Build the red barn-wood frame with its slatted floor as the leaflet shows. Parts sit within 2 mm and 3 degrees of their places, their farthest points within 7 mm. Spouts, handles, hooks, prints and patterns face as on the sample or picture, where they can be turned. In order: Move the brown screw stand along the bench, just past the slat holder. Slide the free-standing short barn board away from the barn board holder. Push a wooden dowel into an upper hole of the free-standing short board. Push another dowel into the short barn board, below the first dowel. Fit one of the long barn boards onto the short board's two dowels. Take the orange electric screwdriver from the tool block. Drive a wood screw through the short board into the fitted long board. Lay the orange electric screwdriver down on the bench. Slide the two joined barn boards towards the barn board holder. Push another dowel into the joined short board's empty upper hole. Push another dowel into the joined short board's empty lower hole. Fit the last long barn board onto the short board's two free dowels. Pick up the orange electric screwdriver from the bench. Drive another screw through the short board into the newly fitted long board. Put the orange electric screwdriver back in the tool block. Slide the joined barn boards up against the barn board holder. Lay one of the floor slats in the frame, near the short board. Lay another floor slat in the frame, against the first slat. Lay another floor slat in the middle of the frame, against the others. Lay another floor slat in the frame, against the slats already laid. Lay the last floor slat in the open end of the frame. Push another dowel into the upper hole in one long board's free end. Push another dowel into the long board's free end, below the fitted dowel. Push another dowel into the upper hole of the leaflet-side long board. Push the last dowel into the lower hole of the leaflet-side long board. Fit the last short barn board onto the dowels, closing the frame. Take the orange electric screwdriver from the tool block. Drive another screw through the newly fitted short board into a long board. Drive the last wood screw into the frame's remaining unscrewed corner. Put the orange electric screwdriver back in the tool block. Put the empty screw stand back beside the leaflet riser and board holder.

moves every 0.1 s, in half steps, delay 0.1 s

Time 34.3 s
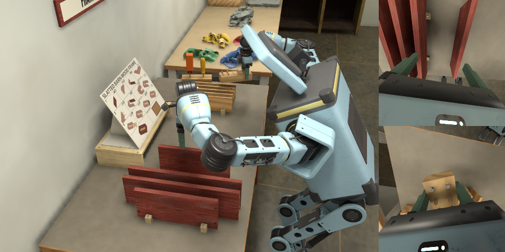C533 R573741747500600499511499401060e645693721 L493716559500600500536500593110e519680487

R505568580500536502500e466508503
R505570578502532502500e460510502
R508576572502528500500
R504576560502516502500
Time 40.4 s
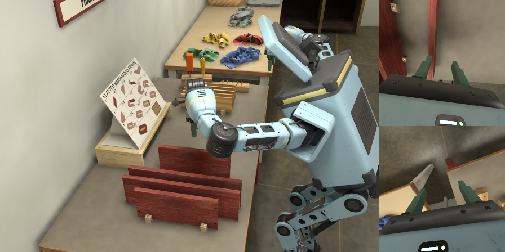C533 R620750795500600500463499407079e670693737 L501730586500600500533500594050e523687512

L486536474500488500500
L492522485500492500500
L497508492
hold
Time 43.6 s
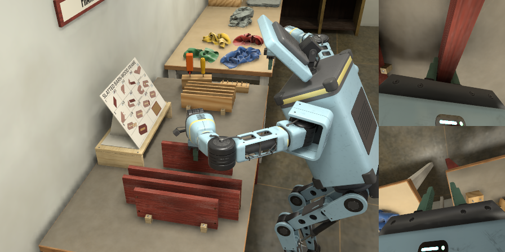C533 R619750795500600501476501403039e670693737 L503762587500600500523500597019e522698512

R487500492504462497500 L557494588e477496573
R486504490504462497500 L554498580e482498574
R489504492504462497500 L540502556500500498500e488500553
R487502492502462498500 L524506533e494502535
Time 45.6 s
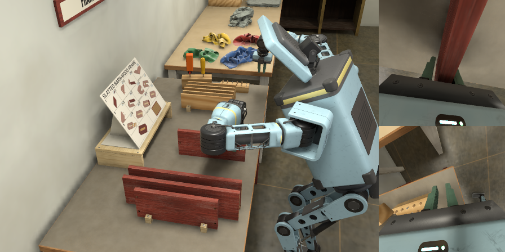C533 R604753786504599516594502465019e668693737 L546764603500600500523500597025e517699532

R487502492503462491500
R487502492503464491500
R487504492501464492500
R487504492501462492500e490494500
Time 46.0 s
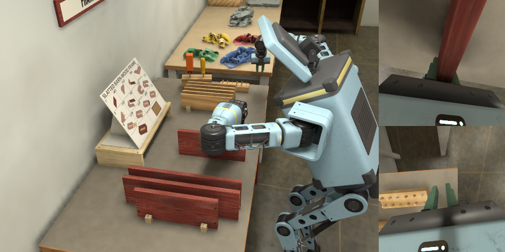C533 R601754784505598520600496494019e666693737 L547764603500600499523501597019e517699532

R487502492503462491500e494492499
R487500492503464491500e494494499
R487502492503464491500
R487502492502464489500
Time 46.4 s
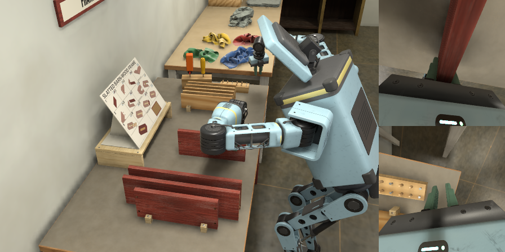C533 R598754782505597522597490522019e664692737 L547764603500600499523501597019e517699532

R486502490502462489500
R486502490500464490500
R489504492500464490500
R487504494502464489500
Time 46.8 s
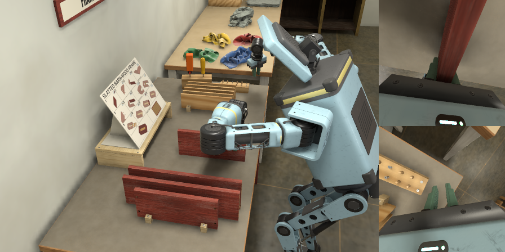C533 R595755780506597525586482548019e662692737 L547764603500600499523501597019e517699532

R487502492502464489500
R486502490502464488500e489492498
R487502492502464488500e484488499
R487502492500464488500e488492498
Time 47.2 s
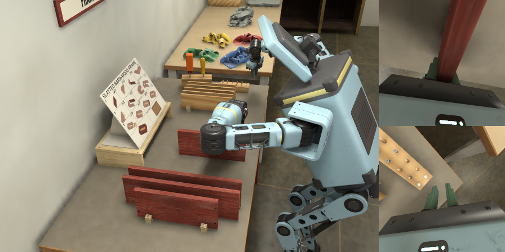C533 R592755778507596529567474569019e660691737 L547764603500600499523501597019e517699532

R487502492500464488500e488500500
R489502492502464488500e490500500
R487502492502464488500
R487504492500464486500
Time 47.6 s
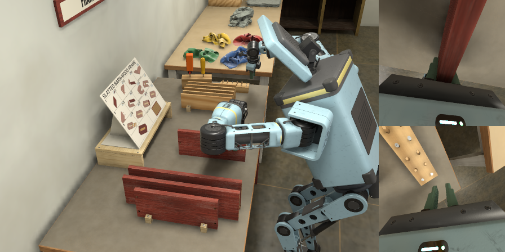C533 R589756777507595531543468585019e657690737 L547764603500600499523501597019e517698532

R487502492500464486500
R487502492502464488500
R486502490502464488500
R486502490502464486500
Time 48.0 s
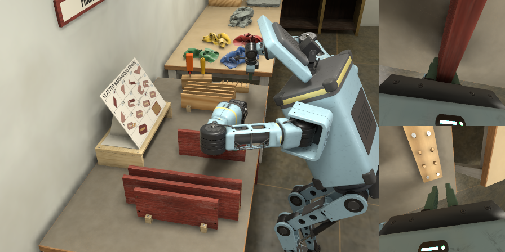C533 R586756775508594534515465593019e655690737 L547764603500600499523501597019e517699532

R487502492502466486500
R487502492499466484500
R487502492499466484500e483494497
R487502492502466486500e483490497
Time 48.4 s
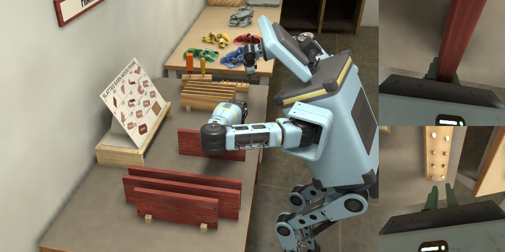C533 R583757773509592537485464592019e652690736 L547764603500600499523501597019e517699532

R487502492502464486500
R489502492500466486500
R493502495498480490500
hold
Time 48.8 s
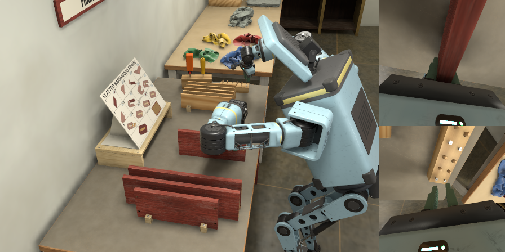C533 R580757771509591540458467584019e649688736 L547764603500600499523501597019e517698532

hold
hold
R495502497501486494500
R489502494502470486500
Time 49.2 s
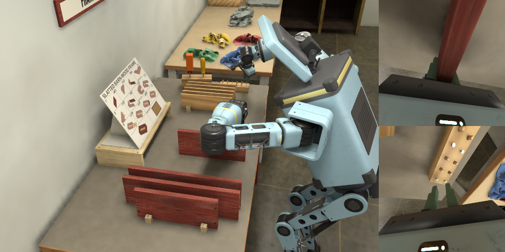C533 R580757771510591540453469583019e648688736 L547764603500600499523501597019e517698532

R486502490501466484500
R486502490499466482500
R487502492499466482500
R487502492501466484500e481492495
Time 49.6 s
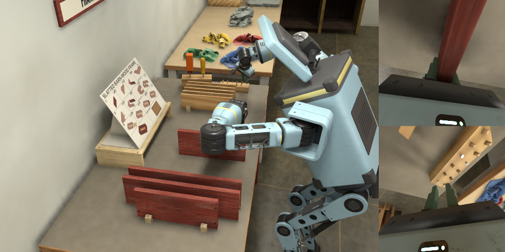C533 R577758769511590543430476567019e645688735 L547764603500600499523501597019e517698532

R487502492501466484500
R487502492499466482500
R487502492499466482500
R487502492501466482500e484510499
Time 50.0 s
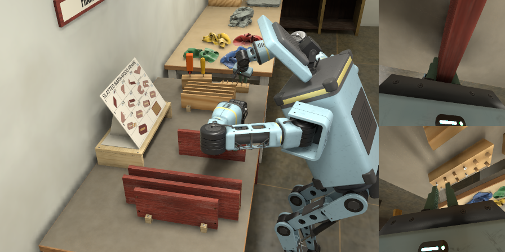C533 R574758767511588546412487546019e641687734 L547764603500600499523501597019e517699532

R489502492501470482500e486512498
R489502494500476486500
R493502495498484490500
R496500499499490494500
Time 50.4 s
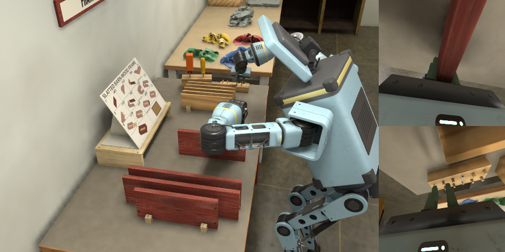C533 R571759766512587548404498527019e638689734 L547764603500600499523501597019e517698532

hold
R500500500500498500500
hold
hold
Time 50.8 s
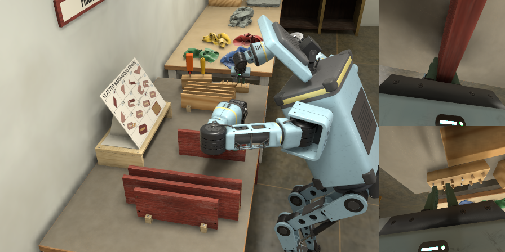C533 R571759766512587548403500524019e638689733 L547764603500600499523501597019e517698532

R501504504
R502508510
R505514517
R506518525
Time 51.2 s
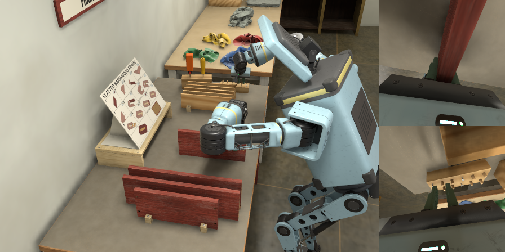C533 R571760767512587548403500524019e638689733 L547764603500600499523501597019e517698532

R507522529502498500500
R506526527
R503524518
R501520508
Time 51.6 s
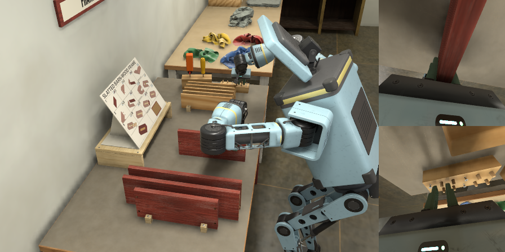C533 R572765773512586549403500523019e638692734 L547764603500600499523501597019e517698532

R500514502
R500508500
hold
hold
R500502500498500500481
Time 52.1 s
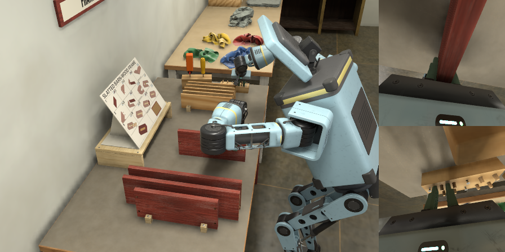C533 R572768774512586549403500523019e637694734 L547764603500600499523501597019e517698532

hold
R500502500500500500500
hold
hold
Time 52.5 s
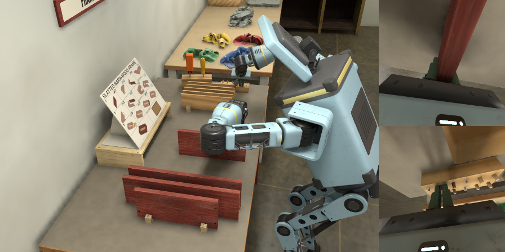C533 R572768774511587549403500523006e638694734 L547764603500600499523501597019e517698532

hold
hold
hold
hold
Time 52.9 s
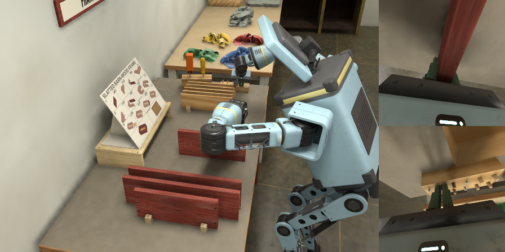C533 R572768774511586549403500523006e638694734 L547764603500600499523501597019e517698532

R500498500
R500492500
R500480500
R500470498
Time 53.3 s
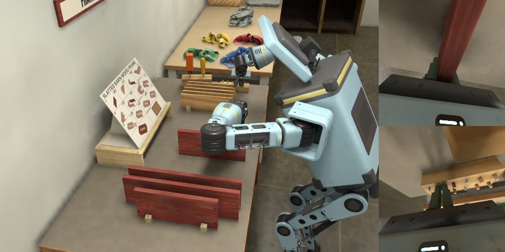C533 R572767774511587549403500523006e638693734 L547764603500600499523501597019e517698533

R498464490496500501500
R498462476492500501500e508476501 Le500498498
R495462446485500505500e510474500
R494466416477502506500
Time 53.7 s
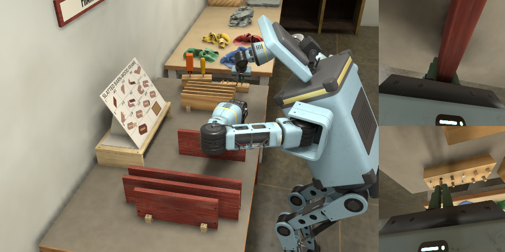C533 R572761772511588547403500523006e640690734 L547764603500600499523501597019e517698533

R491474396471502507500
R490484388466500505500
R491492384466500505500e508496501
R491498384467500507500e506498501
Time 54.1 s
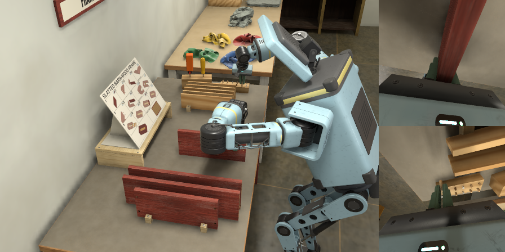C533 R570754750506596528403500523006e643687734 L547764603500600499523501597019e517698533

R491498382467500507500e500500500
R489498380465500508500e498504500
R489498380465500508500e496508501
R491496380467502507500e492508499
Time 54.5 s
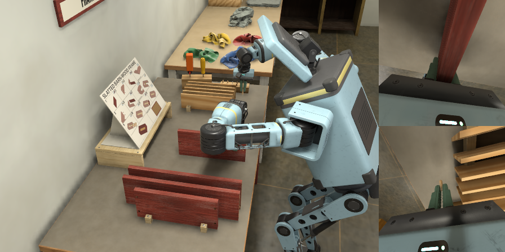C533 R568753724500600504403500523006e643687735 L547764603500600499523501597019e517698533

R491496382467502507500e492508499
R491496382467500507500e490514500
R489494382467500507500e486514498
R489494382467500507500e484514499
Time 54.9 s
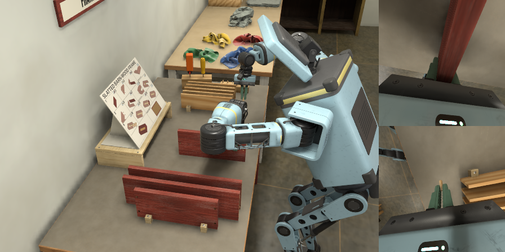C533 R566752698495598479403500523006e641689734 L547764603500600499523501597019e517698533

R491494382467500507500e481518497
R491492382465500508500e475520494
R489492382465500508500e470522493
R489492384467500507500e470526493
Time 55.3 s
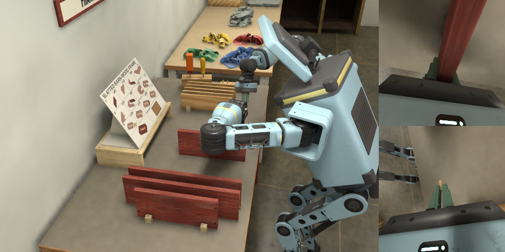C533 R564750672489589456403500523006e637692733 L547764603500600499523501597019e517698533

R491492384467500507500e466528489
R489490384467502509500e461528484
R491492384467502507500e456534481
R491490384467500507500e454536479
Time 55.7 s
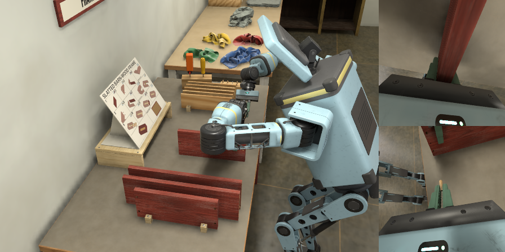C533 R561749647485575436403500524006e629697731 L547764603500600499523501597019e517698532

R492492386467500507500e451544473
R491490392469500509500e453540471
R492492416475500508500e461532474
R495498444483500505500
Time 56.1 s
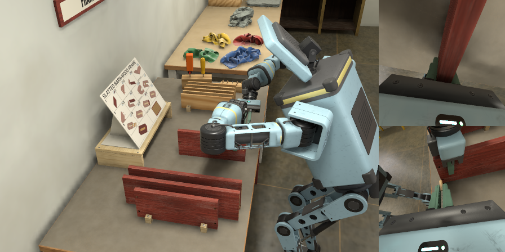C533 R559746622481557420403500523006e618705726 L547764603500600499523501597019e517698532

R498500474
R499500492 L500500500
hold
hold
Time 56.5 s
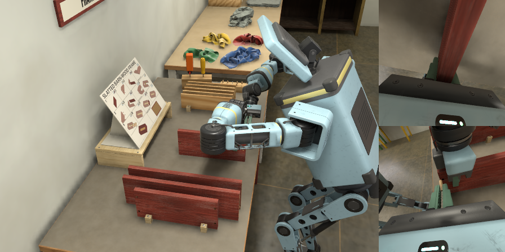C533 R559746614480550416403500523006e615709723 L547764603500600499523501597019e517698532

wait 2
R498504498
R497508496
R496514490
R494520487
